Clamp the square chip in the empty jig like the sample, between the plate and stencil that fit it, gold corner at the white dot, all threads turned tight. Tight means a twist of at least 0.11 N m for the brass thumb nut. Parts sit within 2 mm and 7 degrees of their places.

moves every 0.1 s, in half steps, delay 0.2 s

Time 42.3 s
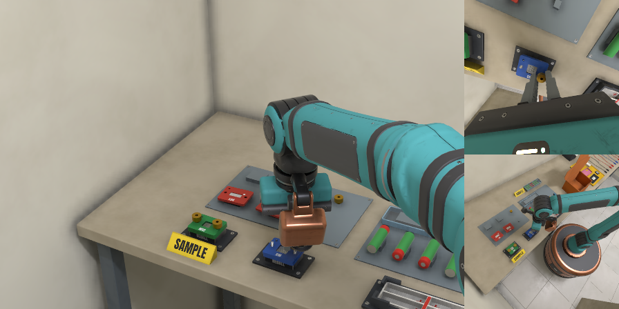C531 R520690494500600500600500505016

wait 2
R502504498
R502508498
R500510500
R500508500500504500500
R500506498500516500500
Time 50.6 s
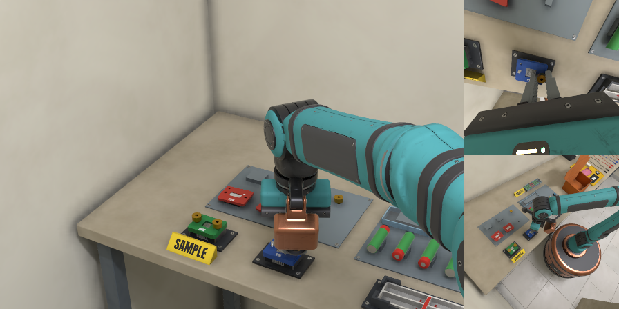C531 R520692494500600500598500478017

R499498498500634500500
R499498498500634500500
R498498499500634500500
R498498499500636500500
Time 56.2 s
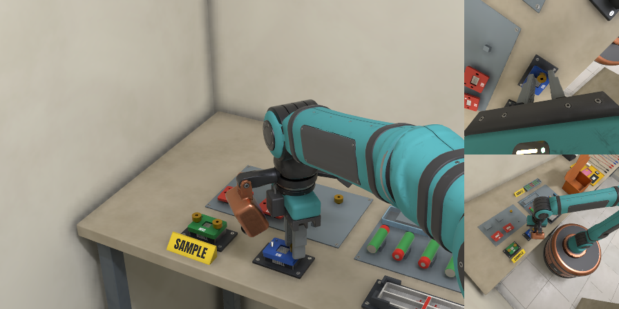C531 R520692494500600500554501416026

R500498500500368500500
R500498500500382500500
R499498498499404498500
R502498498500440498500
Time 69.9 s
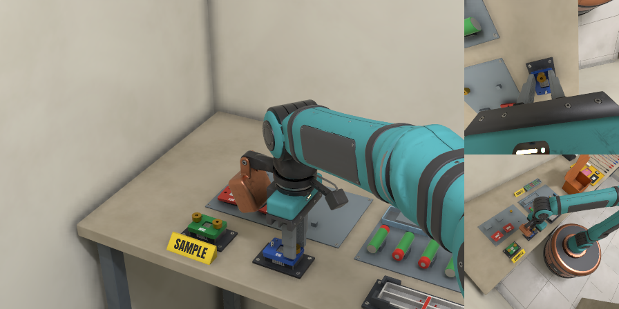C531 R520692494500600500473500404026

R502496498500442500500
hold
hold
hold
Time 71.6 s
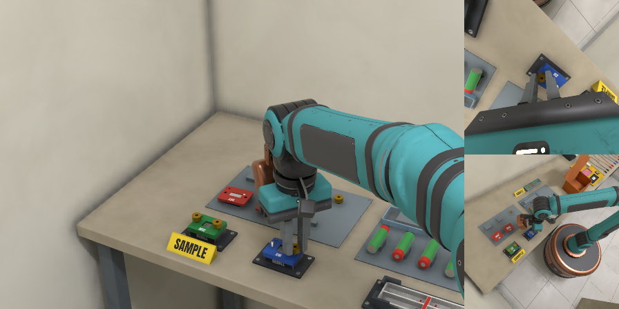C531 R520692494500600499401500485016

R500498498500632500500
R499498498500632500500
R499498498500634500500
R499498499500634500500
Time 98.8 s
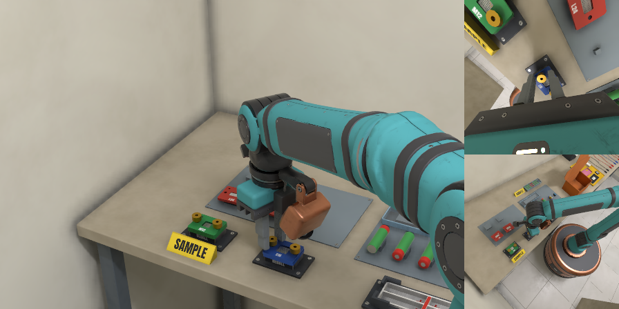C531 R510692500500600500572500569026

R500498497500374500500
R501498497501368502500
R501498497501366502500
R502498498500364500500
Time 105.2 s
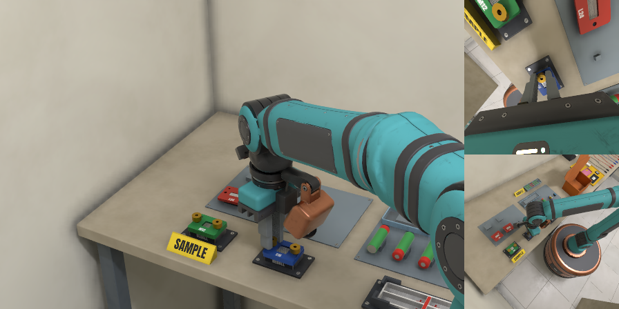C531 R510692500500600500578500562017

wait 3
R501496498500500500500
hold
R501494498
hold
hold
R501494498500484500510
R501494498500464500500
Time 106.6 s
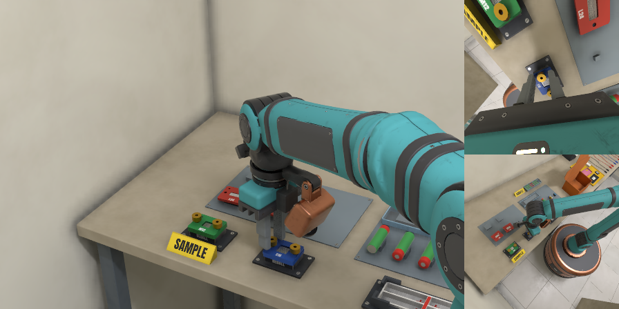C531 R510692500499600500561500579027

R501498497502368499500
R500498498500368500500
R500498498500368500500
R500498498500368500500
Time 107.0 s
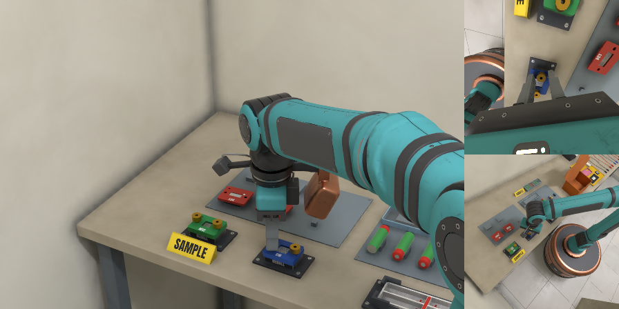C531 R510692500500600500477500597027

R501498498502368501500
R501498498502368501500
R501496499500368500500
R502496499500368500500
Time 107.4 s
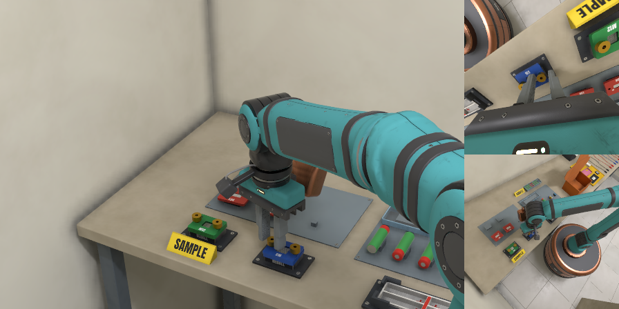C531 R510692500500600500419500559027

R501498497500368500500
R500498498500368502500
R500498498502370500500
R501498498502370501500
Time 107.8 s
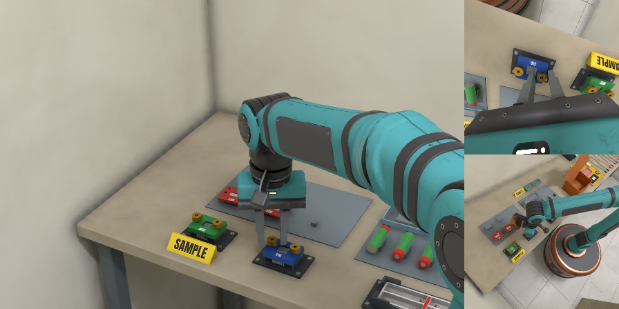C531 R510692500500600500402500482027

R501498498500368500500
R501498498500368500500
R502498499500368500500
R502498499500368500500
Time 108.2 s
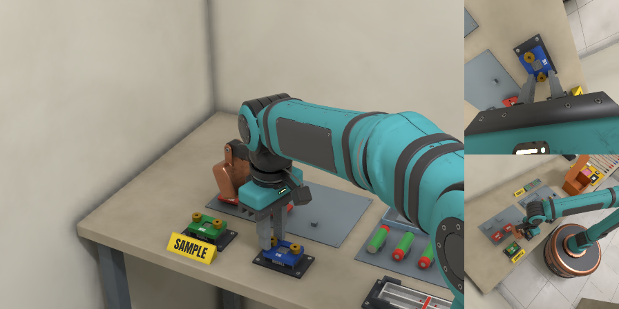C531 R510692500500600500445500417027

R501498498500368500500
R500498500500368500500
R500498498500368500500
R501496498500372500500
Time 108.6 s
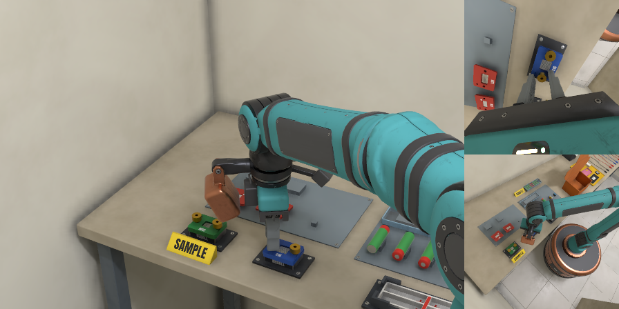C531 R510692500500600500532500405027

R501498498500386500500
R501498498500406500500
R500498500500440500500
hold
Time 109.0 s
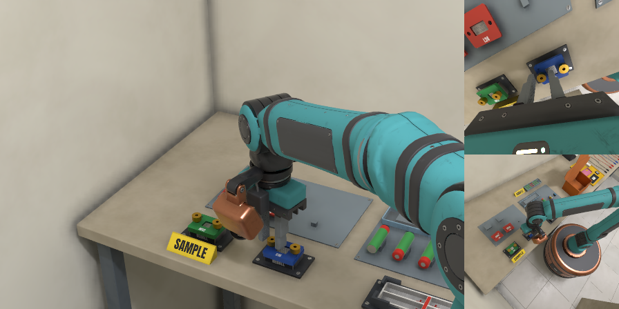C531 R510692500500600500586500449027

hold
R501498497
hold
hold
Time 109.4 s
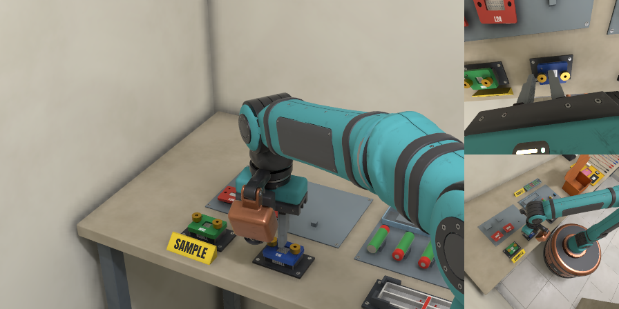C531 R510692500500600500592500460027

hold
hold
R499500498
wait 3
R502496499500514500482
R502496499500536500500
R502498499500570500500
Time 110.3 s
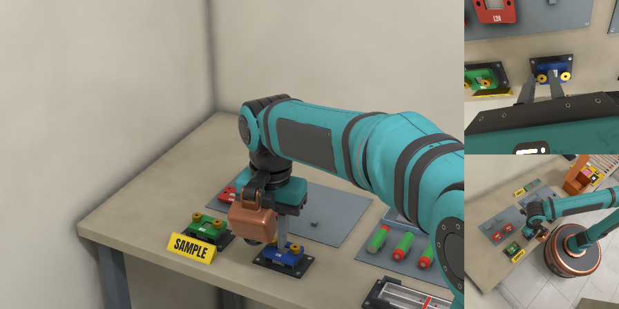C531 R510692500500600500591500458025

R501498497500598500500
R501498497500616500500
R501498499500624500500
R501498498500626500500
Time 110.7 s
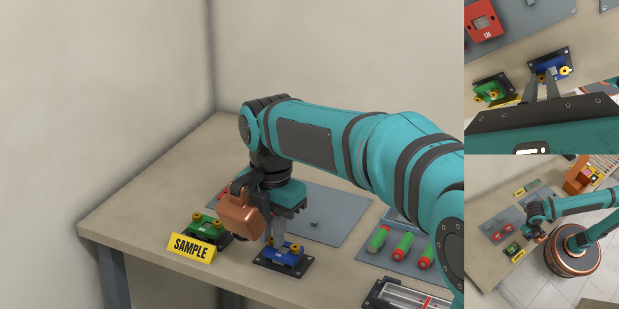C531 R510692500500600500558500419017

R501498498500626500500
R500498498500624500500
R500498498500624500500
R500498498500626500500
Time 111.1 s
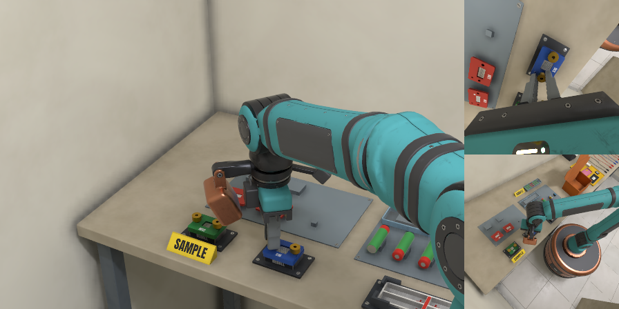C531 R510692500500600500495500400017

R500498500500626500500
R500498500500626500500
R500498500500624500500
R500498500502626501500
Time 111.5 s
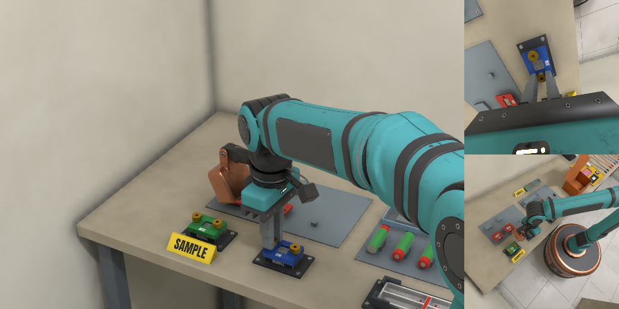C531 R510692500500600500421500439017

R500498500502626501500
R500498500502626501500
R500498500500624500500
R500498500500624500500
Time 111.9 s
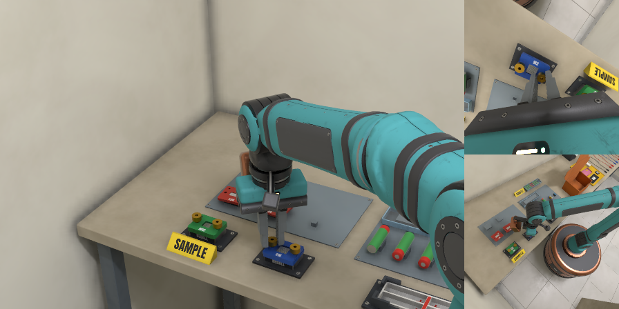C531 R510692500500600500400500502017

R500498500500626500500
R500498500500626500500
R502498499500626500500
R501498498500626500500
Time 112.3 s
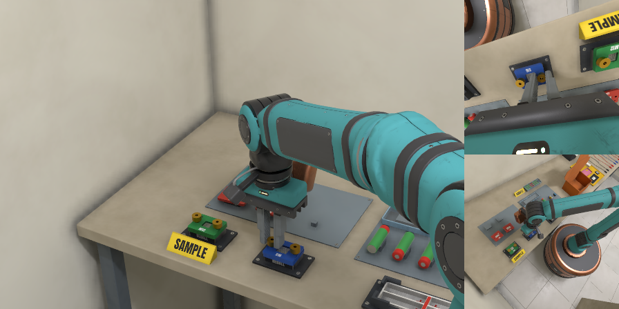C531 R510692500500600500436500577017

R501496498500624500500
R501496498500612500500
R500496498500594500500
R500498500500560500500
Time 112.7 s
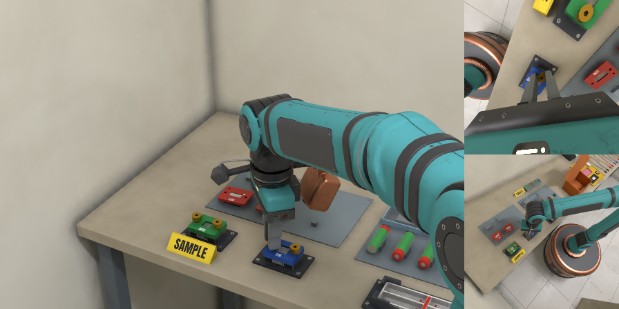C531 R510692500500600500496500600017

R500498500500530500500
hold
hold
hold
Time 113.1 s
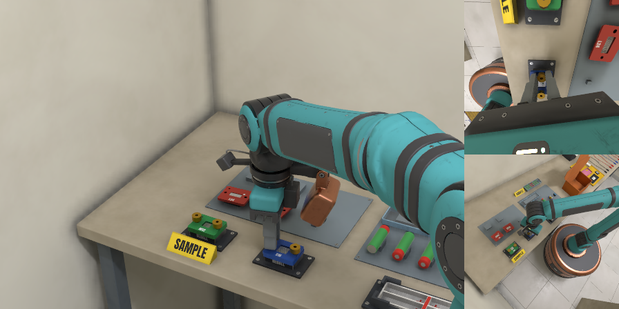C531 R510692500500600500530500595017

R500498500500512500500
R500498500500526500500
R502498499500536500500
R502498499500536500500
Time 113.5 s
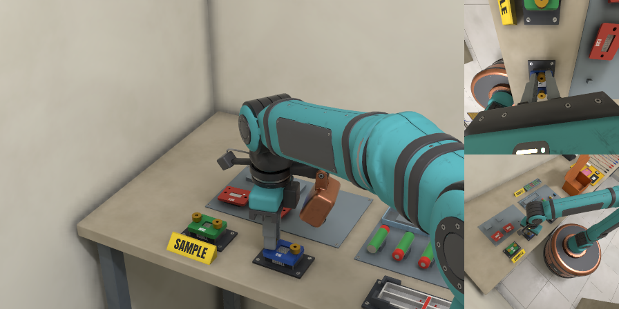C531 R510692500500600500536500593017

R502498499500524500500
R502498499500512500500
hold
hold
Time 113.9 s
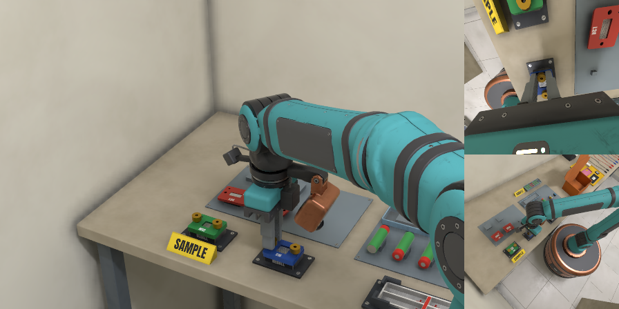C531 R510692500500600500550500586017

R502498499500500500513
hold
hold
hold
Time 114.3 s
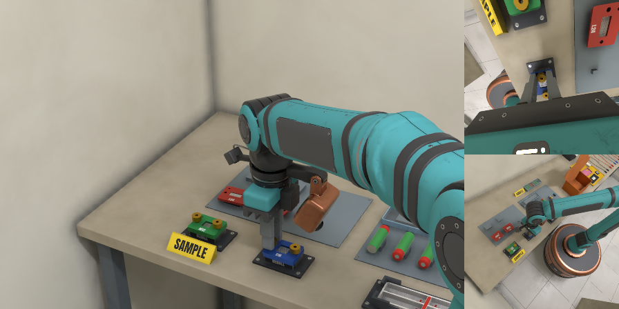C531 R510692500500600500551500586030

R501494497
R499482498
R501464497503500501500
R501448495507494500500
R504440491512486500500
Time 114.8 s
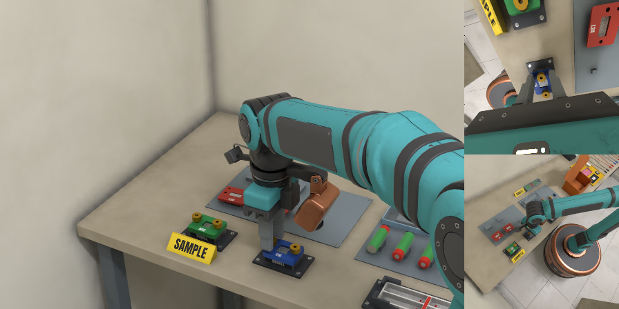C531 R510690500500600500551500586030

R506442487516478500500
R507450484521474500500
R509458482523470502500
R508462483525470502500
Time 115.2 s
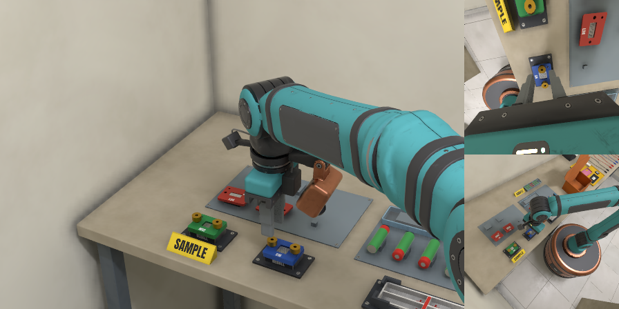C531 R511680498499600509541493591030

R508462482525470503500
R507464483525470504500
R507466481523472506500
R504468484520476505500
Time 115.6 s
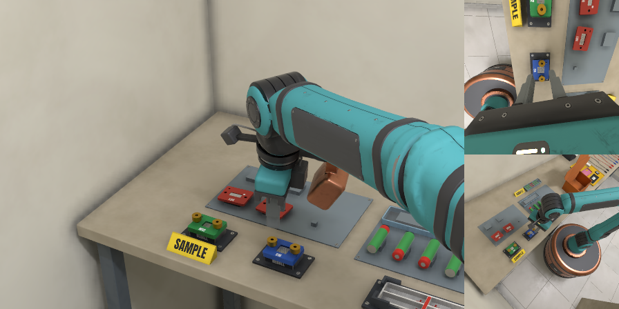C531 R512674495495597523524479595030

R503476487515482505500
R503484491511488504500
R501490496
hold
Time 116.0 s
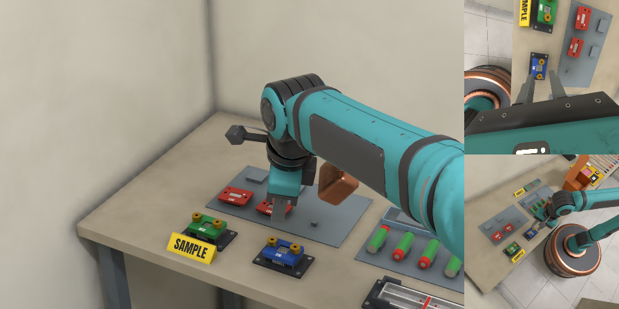C531 R513670493489595531514471595030

hold
hold
hold
hold
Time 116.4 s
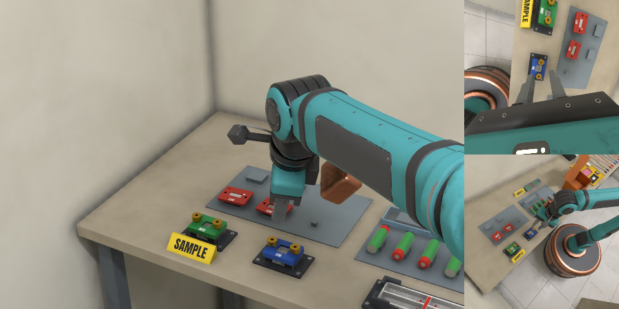C531 R513669493488594532512469594030

hold
hold
hold
hold
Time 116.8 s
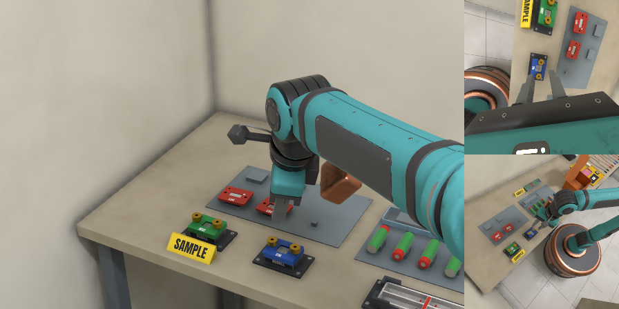C531 R513669493488594532512469594030

hold
hold
hold
hold
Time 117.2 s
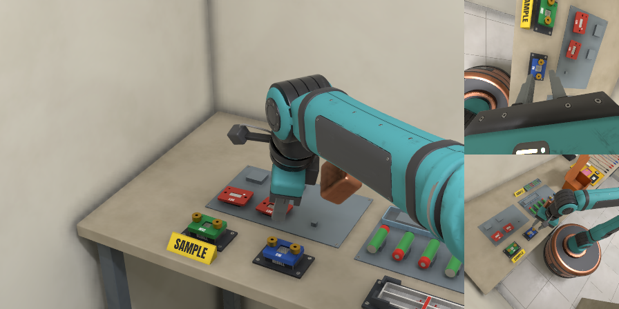C531 R513669493488594532512469594030

done
